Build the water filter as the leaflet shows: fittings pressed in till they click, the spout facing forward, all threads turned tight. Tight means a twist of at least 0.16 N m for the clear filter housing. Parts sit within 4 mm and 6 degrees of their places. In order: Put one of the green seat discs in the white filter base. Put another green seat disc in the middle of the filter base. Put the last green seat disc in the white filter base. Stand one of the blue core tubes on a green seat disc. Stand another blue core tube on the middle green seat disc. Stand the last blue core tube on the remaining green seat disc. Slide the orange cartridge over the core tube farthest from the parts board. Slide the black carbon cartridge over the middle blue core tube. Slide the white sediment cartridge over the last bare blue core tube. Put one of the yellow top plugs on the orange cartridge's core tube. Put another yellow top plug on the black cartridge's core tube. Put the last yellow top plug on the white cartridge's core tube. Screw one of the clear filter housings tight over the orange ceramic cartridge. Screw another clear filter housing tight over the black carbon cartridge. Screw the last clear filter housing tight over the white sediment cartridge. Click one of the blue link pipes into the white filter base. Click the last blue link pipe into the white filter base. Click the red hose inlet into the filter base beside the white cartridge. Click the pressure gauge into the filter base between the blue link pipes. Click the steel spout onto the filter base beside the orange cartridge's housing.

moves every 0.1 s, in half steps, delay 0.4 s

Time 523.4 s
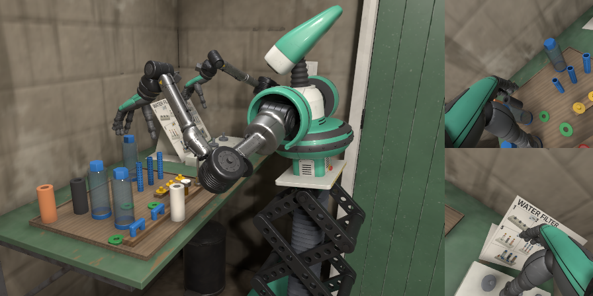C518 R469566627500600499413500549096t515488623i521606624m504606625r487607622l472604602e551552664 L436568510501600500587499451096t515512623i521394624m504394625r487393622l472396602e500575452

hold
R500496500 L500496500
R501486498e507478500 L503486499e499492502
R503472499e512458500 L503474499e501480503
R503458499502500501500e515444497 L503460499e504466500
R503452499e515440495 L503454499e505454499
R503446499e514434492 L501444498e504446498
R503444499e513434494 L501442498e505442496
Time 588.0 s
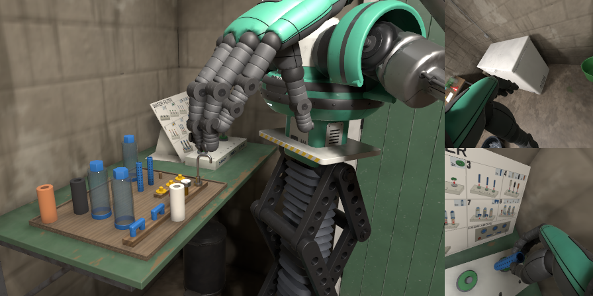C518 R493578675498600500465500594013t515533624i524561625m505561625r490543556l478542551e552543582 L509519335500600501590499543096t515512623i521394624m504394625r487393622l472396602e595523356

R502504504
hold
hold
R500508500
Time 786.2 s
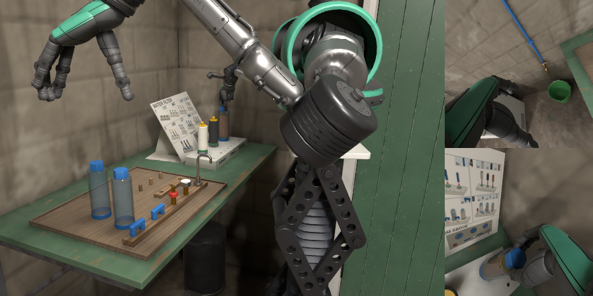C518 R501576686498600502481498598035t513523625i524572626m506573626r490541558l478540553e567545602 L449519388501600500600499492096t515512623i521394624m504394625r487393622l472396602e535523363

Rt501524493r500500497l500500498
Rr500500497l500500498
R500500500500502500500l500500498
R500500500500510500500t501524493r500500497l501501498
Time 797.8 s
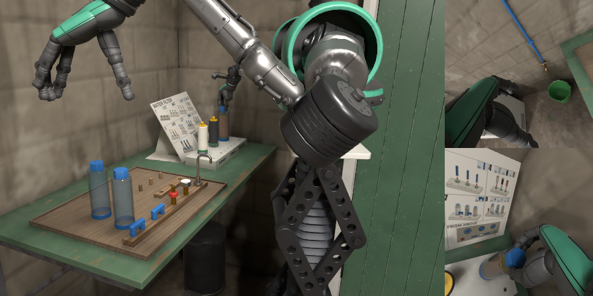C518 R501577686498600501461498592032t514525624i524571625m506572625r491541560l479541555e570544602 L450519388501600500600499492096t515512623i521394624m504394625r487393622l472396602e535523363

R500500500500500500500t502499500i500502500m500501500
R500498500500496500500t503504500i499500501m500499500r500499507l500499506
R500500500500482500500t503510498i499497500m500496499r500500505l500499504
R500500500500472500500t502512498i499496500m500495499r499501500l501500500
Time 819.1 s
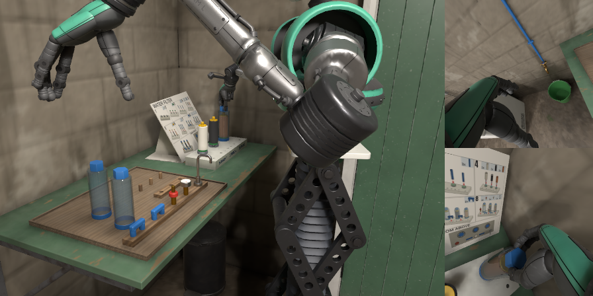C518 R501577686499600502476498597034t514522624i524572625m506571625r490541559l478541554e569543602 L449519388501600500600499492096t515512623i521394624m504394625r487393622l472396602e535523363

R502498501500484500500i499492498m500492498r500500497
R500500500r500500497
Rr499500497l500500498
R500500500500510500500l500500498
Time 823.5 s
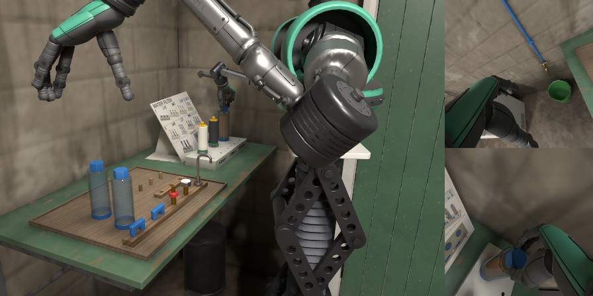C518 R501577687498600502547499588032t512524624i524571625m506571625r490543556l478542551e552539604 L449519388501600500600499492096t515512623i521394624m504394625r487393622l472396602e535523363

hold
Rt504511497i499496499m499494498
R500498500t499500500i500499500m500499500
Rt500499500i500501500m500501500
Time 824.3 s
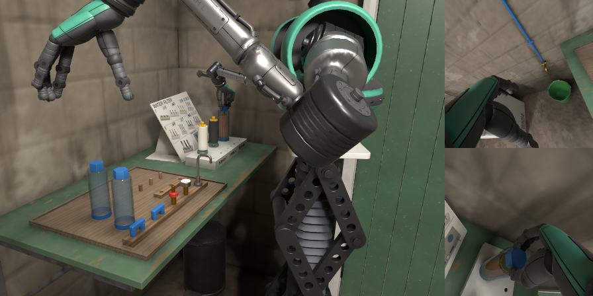C518 R502577687498600503556499583034t512523624i525572625m507572625r490543556l478542551e549538604 L449519388501600500600499492096t515512623i521394624m504394625r487393622l472396602e535523363

R479446460500484500500t501492500i499507500m499506500r500499504l500500503e526502504
R467460430498474499500t502493500i499504500l501498505e534516497
R457478407498466499500i499502500r500499507l500499503
R451494397498462499500l501498505
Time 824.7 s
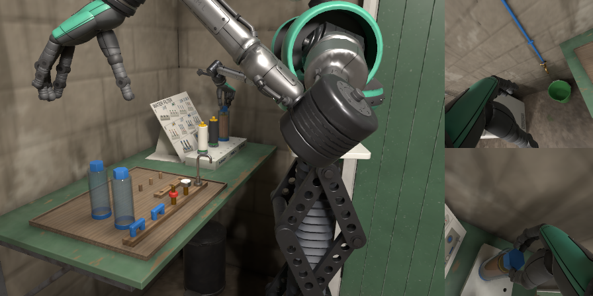C518 R502572687498600503556499583039t512521624i525575625m508575625r490543556l478542551e550537605 L450519388501600500600499492096t515512623i521394624m504394625r487393622l472396602e535523363

R448500395500460500500t501499500r500499505
R446504394498460499500t501500500r500500502l501499503
R446504394497460501500r500500501e514522485
R449504393497460501500l500500501e510518487
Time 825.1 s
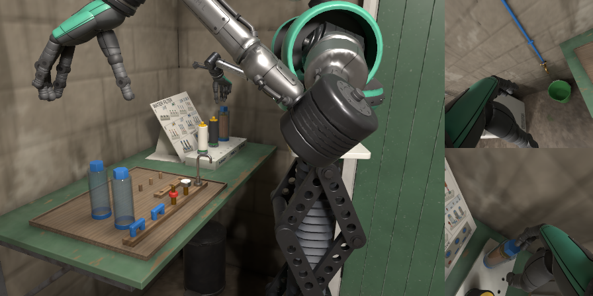C518 R494565671499600503538498593051t514514624i524580625m507580625r490541562l478540555e557543603 L450519388501600500600499492096t515512623i521394624m504394625r487393622l472396602e535523363

R449504393497458501500e504516489
R449506393498458499500e497514489
R446506394498460499500e492512490
R446504394499460502500e485510489
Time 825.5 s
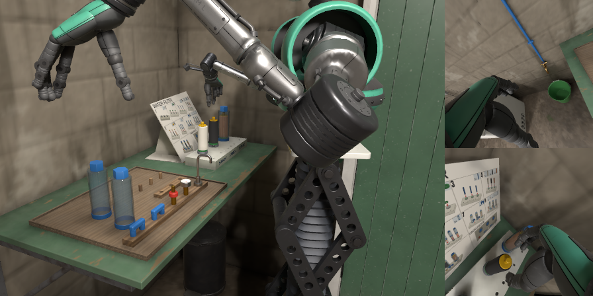C518 R483566649499600503510498599052t515513624i524580625m507580625r490540565l479539559e560548600 L450519388501600500600499492096t515512623i521394624m504394625r487393622l472396602e535523363

R446504394497460501500e483510490
R448502395497460501500
R448504395497460501500
R448504395499460502500
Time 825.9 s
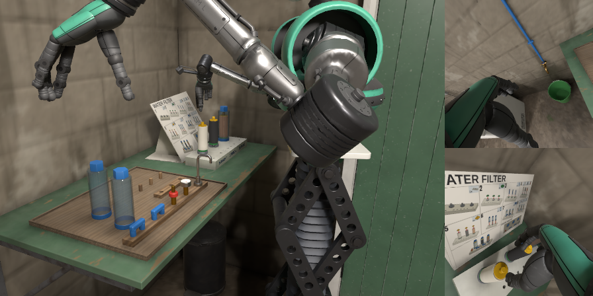C518 R473568627499600502482498598052t515513624i524580625m507580625r490540566l478539559e558550597 L450519388501600500600499492096t515512623i521394624m504394625r487393622l472396602e535523363

R448502395499460502500
R448502395499460502500
R448502395500460500500
R450504396498460499500
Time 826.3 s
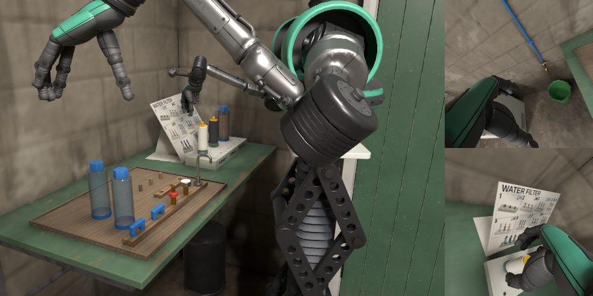C518 R462569606499600501455499589052t515513624i524580625m507580625r490540566l478539559e552552595 L450519388501600500600499492096t515512623i521394624m504394625r487393622l472396602e535523363

R449504398497460501500
R449504398499462502500
R448502395499462502500
R448502395499460502500e449500468
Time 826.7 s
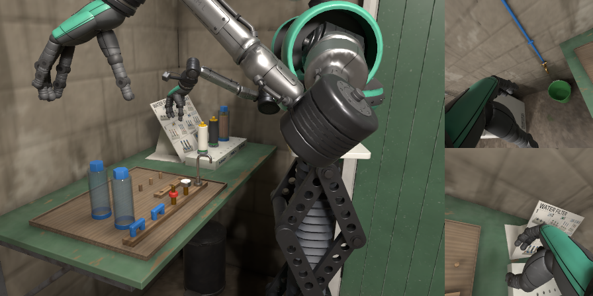C518 R452570584500600502432498573052t515513624i524580625m507580625r490540566l478539559e543554590 L450519388501600500600499492096t515512623i521394624m504394625r487393622l472396602e535523363

R450504396497460501500
R449504398497460501500
R449502398499460502500
R449502398499462502500
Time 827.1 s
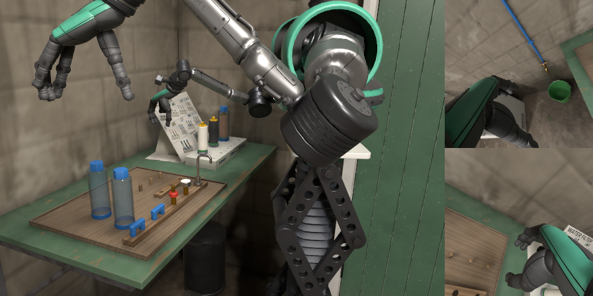C518 R441571563500600501414499552052t515513624i524580625m507580625r490540566l478539559e532555583 L450519388501600500600499492096t515512623i521394624m504394625r487393622l472396602e535523363

R450504396500462500500
R450504396500460500500
R448502395499460502500
R447504397497462501500
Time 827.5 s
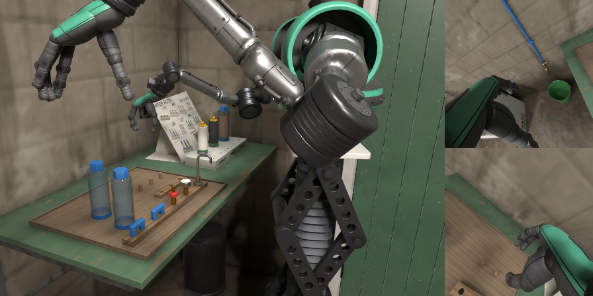C518 R430572542500600500403500525052t515513624i524580625m507580625r490540566l478539559e522554574 L450519388501600500600499492096t515512623i521394624m504394625r487393622l472396602e535523363

R449506398497462501500
R453512403499462502500
R455520411499466502500
R464528430499474502500
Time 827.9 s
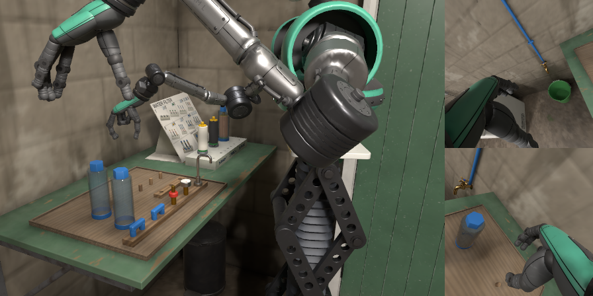C518 R421573523500600501400500501052t515513624i524580625m507580625r490540566l478539559e513552565 L450519388501600500600499492096t515512623i521394624m504394625r487393622l472396602e535523363

R479530457499484502500
R491524481498492503500
hold
R499504502
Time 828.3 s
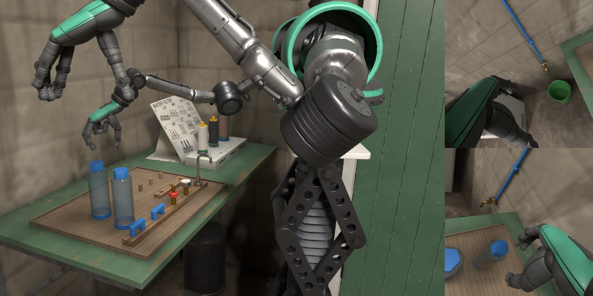C518 R409576502501600500404501472052t515513624i524580625m507580625r490540566l478539559e503544548 L450519388501600500600499492096t515512623i521394624m504394625r487393622l472396602e535523363

hold
hold
R500518500
R499534502t500503500i500497500m500497500
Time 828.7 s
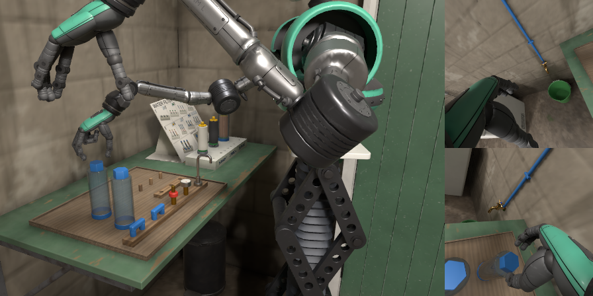C518 R407580497500600500406500467052t515513624i524580625m507580625r490540566l478539559e502544546 L450519388501600500600499492096t515512623i521394624m504394625r487393622l472396602e535523363

R501536503t500505500i500495500m500495500
R501526503500498500500t500505500m500495500
R502516501t500504500i500496500m500495500
Rt500504500i500495500m500495500
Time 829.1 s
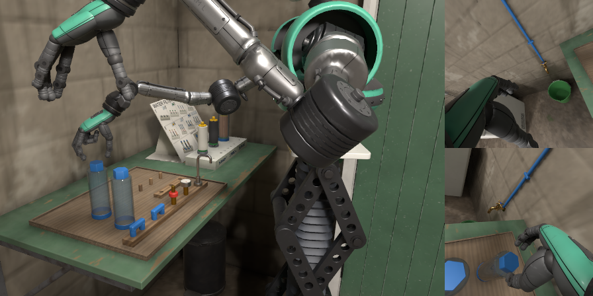C518 R407582498500600499406500467052t515513624i524580625m507580625r490540566l478539559e503545546 L450519388501600500600499492096t515512623i521394624m504394625r487393622l472396602e535523363

R500500500t500504500m500495500
Rt500504500i500496500m500495500
Rt500504500i500496500m500495500
Rt500499500i500496500m500500499
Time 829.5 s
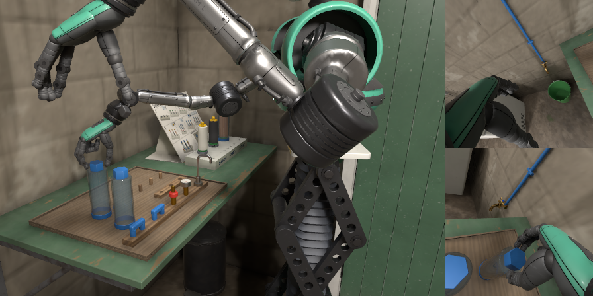C518 R407587498500600499406500466041t515519624i524574625m506574625r490540566l478539559e504546546 L450519388501600500600499492096t515512623i521394624m504394625r487393622l472396602e535523363

Rt500508499i499498500m500496499l501500499
Rt501516496i499495498m499493497r500500497l501500497
R500498500t502524494i499492498m499490497
R500490500t502522494i499491497m499490496r500500497
R501478503i499489497m500488496r500500497l501501497
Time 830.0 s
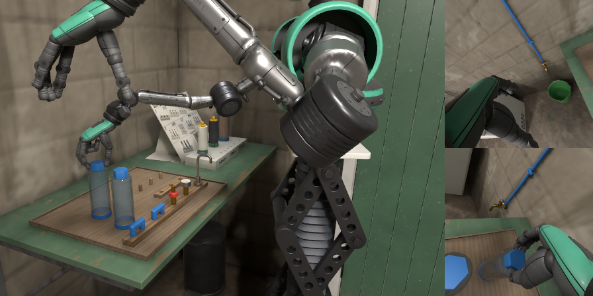C518 R407587498500600499406500466035t515520625i524570625m507570625r490540566l478539559e504546546 L450519388501600500600499492096t515512623i521394624m504394625r487393622l472396602e535523363

R509462517500504500500
R517452533500508500500i499489498r500500497
R530452559500512500500i499490498r500501497l500500498
R540454579498514499500e527514569
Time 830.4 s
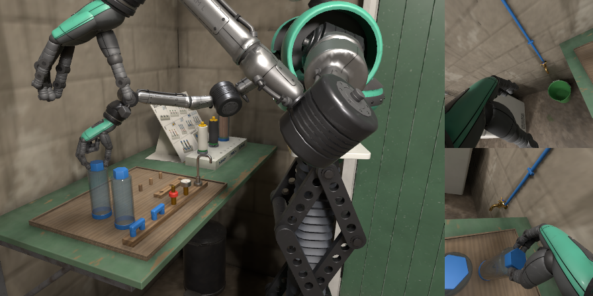C518 R407586498500600499406500466032t515523624i524570625m506570625r490540563l479539557e503546546 L450519388501600500600499492096t515512623i521394624m504394625r487393622l472396602e535523363

R547460590498518499500e534516576
R549466594501518498500r500501498l500501498
R550474597501518498500
R548472596501518498500
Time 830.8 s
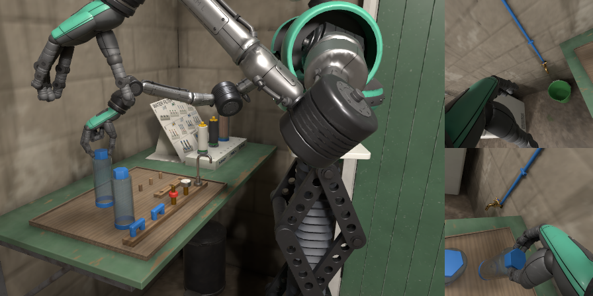C518 R411577506499600500404499472032t515523624i524570625m506569625r490541559l479540553e507548556 L449519388501600501600499492096t515512623i521394624m504394625r487393622l472396602e535523363

R548472596501520498500r500501499l500501499
R550472597499520497500
R550472597499518497500
R549472598501518498500
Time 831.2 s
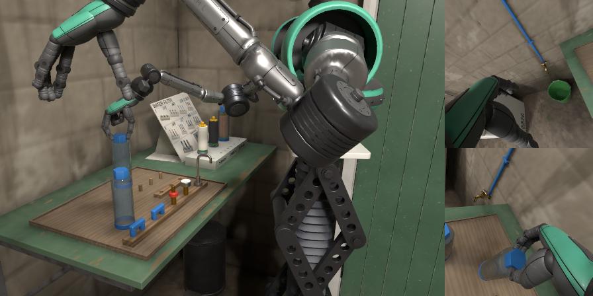C518 R422570525499600500401499485032t515523624i524570625m506569625r490542557l478541551e516551571 L450519388501600500600499492096t515512623i521394624m504394625r487393622l472396602e535523363

R550470597501518498500
R548470596500518500500
R548468596501518498500
R548466596501520498500e553474552
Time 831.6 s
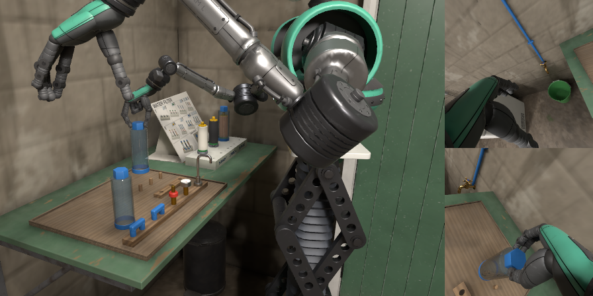C518 R432564545499600500400499498032t515523624i524570625m506569625r490543556l478542551e526551583 L450519388501600501600499492096t515512623i521394624m504394625r487393622l472396602e535523363

R548464596501520498500
R548466596500518500500
R548466596498518499500
R549466594501518498500
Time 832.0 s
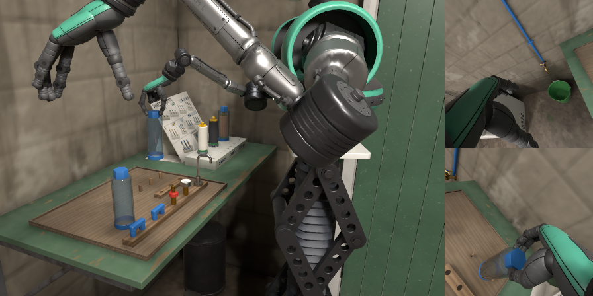C518 R442558564499600501401499511032t515523624i524570625m506569625r490543556l478542551e537548594 L450519388501600501600499492096t515512623i521394624m504394625r487393622l472396602e535523363

R548464593501518498500
R548464593501520498500
R548466596501520498500t500521495m499489497
R548466596501518498500
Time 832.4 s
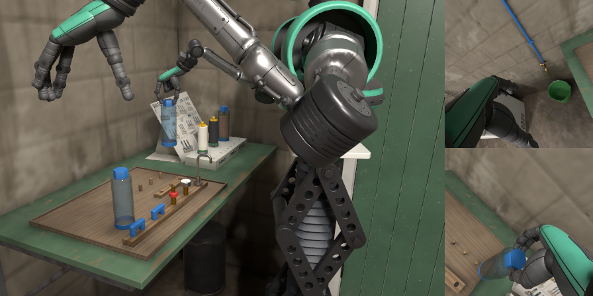C518 R452551583499600500403499524032t515523624i524570625m506569625r490543556l478542551e549542602 L450519388501600501600499492096t515512623i521394624m504394625r487393622l472396602e535523363

R548466596500518500500
R548468596500518500500
R548474596501520498500
R550478597501520498500
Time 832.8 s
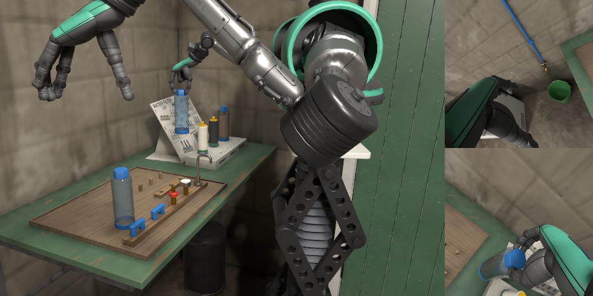C518 R462544602499600501407499537032t515523624i524570625m506569625r490543556l478542551e558540605 L450519388501600501600499492096t515512623i521394624m504394625r487393622l472396602e535523363

R550484597501520498500
R549488598501520498500
R551492599501520498500
R550494597501518498500
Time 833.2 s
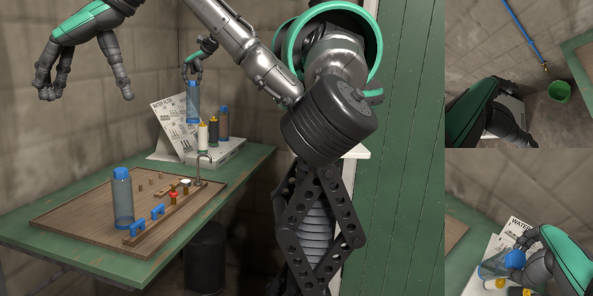C518 R472537621499600501413498549032t514523624i524570625m506569626r490543556l478542551e562540605 L450519388501600500600499492096t515512623i521394624m504394625r487393622l472396602e535523363

R547500590501518498500
R540506579503516499500
R528514556503512499500
R516520532
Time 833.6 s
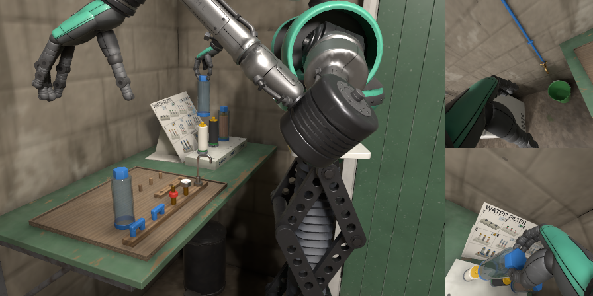C518 R482534642499600501420499560032t514523624i524570625m506569626r490543556l478542551e565540605 L450519388501600500600499492096t515512623i521394624m504394625r487393622l472396602e535523363

R508514514500504500500
R502504504500502500500
hold
hold
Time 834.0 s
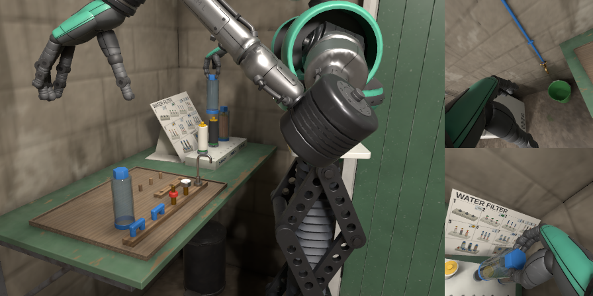C518 R489535655499600501426498567032t514523624i524570625m506569626r490543556l478542551e566539605 L450518388501600500600499492096t515512623i521394624m504394625r487393622l472396602e535523363

R498506499503500499500
R498514499504500498500
R498518499
R500520500
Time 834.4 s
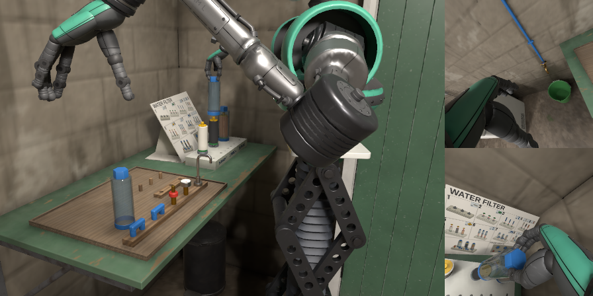C518 R490537657499600501427498568032t514523624i524570625m506569626r490543556l478542551e566540604 L450519388501600500600499492096t515512623i521394624m504394625r487393622l472396602e535523363

R500526500t502521494m500489496
R500536500
R500548500
R500560500
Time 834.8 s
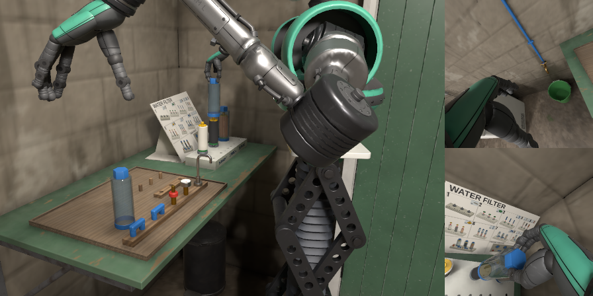C518 R489539657500600503427498568032t514523624i524570625m506569626r490543556l478542551e566541604 L450519388501600500600499492096t515512623i521394624m504394625r487393622l472396602e535523363

R500568500
R501572498
R501572498
R502568501
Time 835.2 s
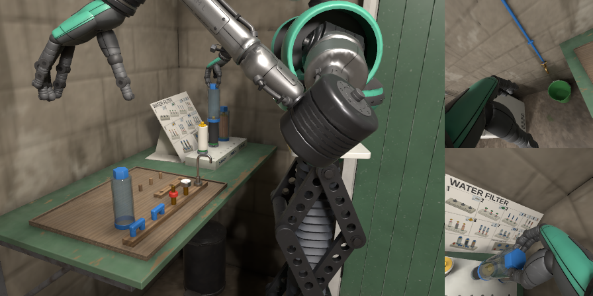C518 R489549657500600503427498568032t515523624i524570625m506569626r490543556l478542551e568546600 L450519388501600500600499492096t515512623i521394624m504394625r487393622l472396602e535523363

R502560501
R500552500
R498538499
R500524500
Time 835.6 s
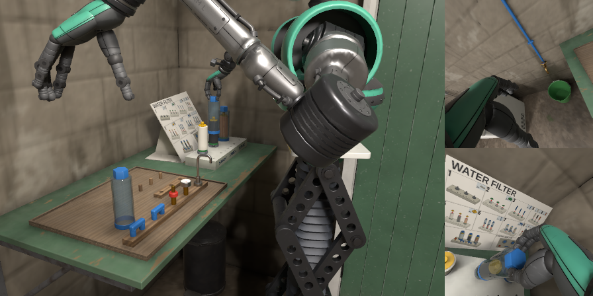C518 R489562658500600503427498568032t515523624i524570625m506569626r490543556l478542551e570551596 L450519388501600500600499492096t515512623i521394624m504394625r487393622l472396602e535523363

R501512498
hold
R501498498
hold
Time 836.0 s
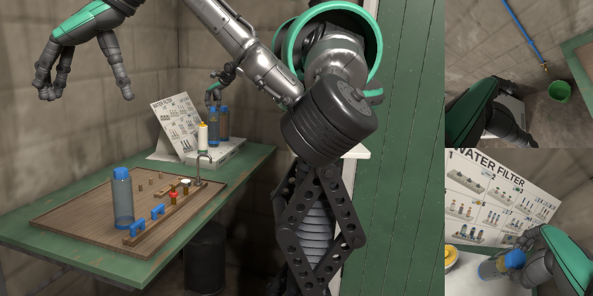C518 R489573658500600503427498568032t515523624i524570625m506569626r490543556l478542551e571555593 L450519388501600500600499492096t515512623i521394624m504394625r487393622l472396602e535523363

R500498500500506500500
R500498500500538500500
R500498500500574500500
R500498500500594500500e458508496
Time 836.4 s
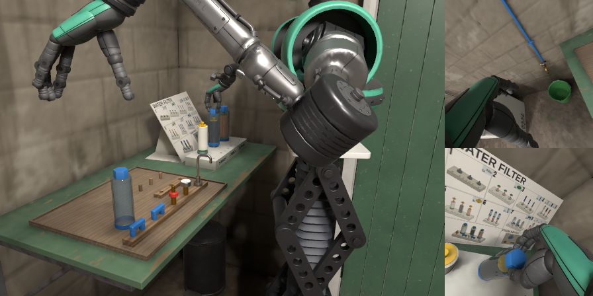C518 R489574658500600503427498568032t515523624i524570625m506570626r490543556l478542551e571555592 L450519388501600500600499492096t515512623i521394624m504394625r487393622l472396602e535523363

R500498500500598500500
R500498500500598500500
R500498500500592500500t502516496i499492498m500491497
R501498498500556500500t501505499i500497499m500497499
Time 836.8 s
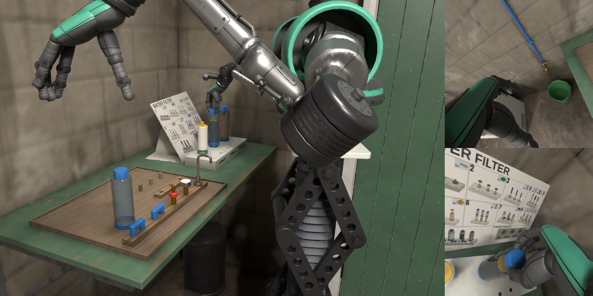C518 R489575658500600502455498589032t514523624i524570625m506570626r490543556l478542551e569557591 L450519388501600500600499492096t515512623i521394624m504394625r487393622l472396602e535523363

Rt500499500i500501500m500501500
Rt500499500i500501500m500501500
R500498500500492500500t500498500i500502500m500501500
R500500500500458500500t500498500i500502500m500502500
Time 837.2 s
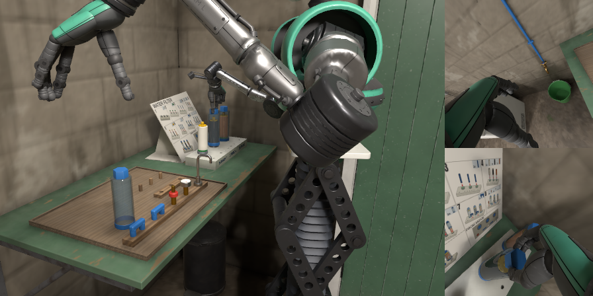C518 R490575659499600502521498598032t514523624i524570625m506570626r490543556l478542551e554557591 L449519388501600500600499492096t515512623i521394624m504394625r487393622l472396602e535523363

R502500501500422500500t500494500i500505500m500506500r500499501l500499501
R503498499500402500500t500495500r500499504
R503498499500396500500t501497500l501498505
R503498499500396500500m500501499r500499507
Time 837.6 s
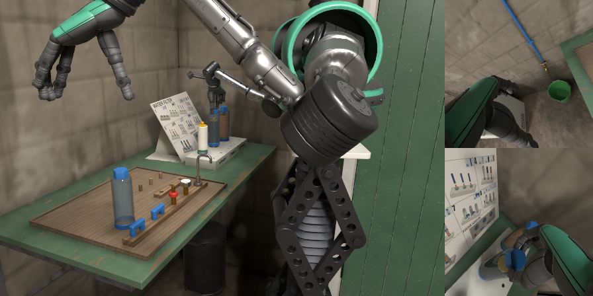C518 R489575659499600502510498599037t514521624i524573625m506572626r490543556l478542551e556557591 L450519388501600500600499492096t515512623i521394624m504394625r487393622l472396602e535523363

R500498500499396502500l500499503
R500498500499396502500r500499505l500500504
R500498500501396503500l500500504
R502498501501396503500
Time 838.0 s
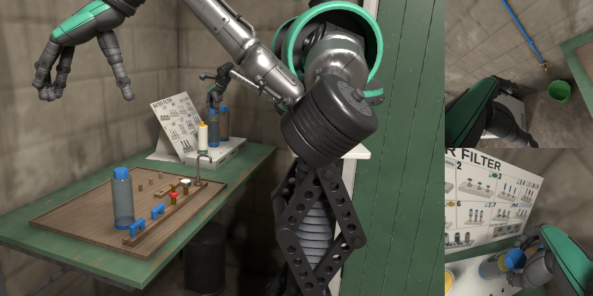C518 R489575658500600502450499586046t515516624i524577625m506578626r490541560l479540554e567557591 L450519388501600500600499492096t515512623i521394624m504394625r487393622l472396602e535523363

R502498501499396502500t500503500i500497500m500498500
R500498500497396501500t500505500i500495500m500495500
R497498501499402502500
R499496502498438503500t500504500i500495500m500496500
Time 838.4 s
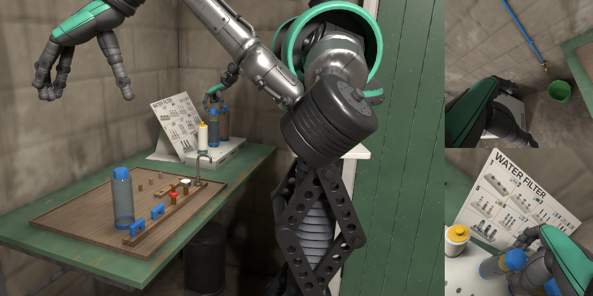C518 R489575658500600502402500520046t515516624i524577625m506578625r490540566l479539559e572549598 L450519388501600500600499492096t515512623i521394624m504394625r487393622l472396602e535523363

R502496501499476502500t500504500i500495500m500496500
R503498499t500499500i500495500m500496500
R503500499500508500500i499500500m500496500
R502500501500542500500t500501500i499498500m499500500
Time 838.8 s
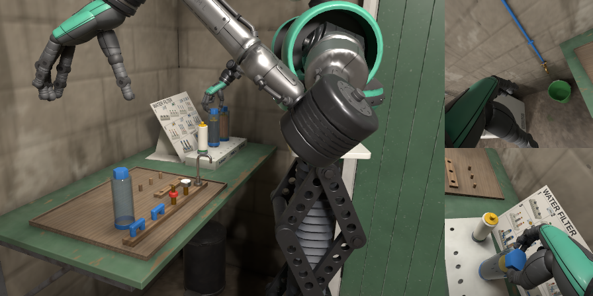C518 R489574659499600502409500459037t515520624i524572625m506573625r490540566l479539559e562537606 L450519388501600500600499492096t515512623i521394624m504394625r487393622l472396602e535523363

R502502501498580499500t500510499i499495499m500497499r500500499l500500499
R503500502498600499500t501519496i499490498m500493497r500500497l501500497
R503500502500604500500t502522494i499489497m500489496
R502500501500604500500m499488496r500500497e529548459
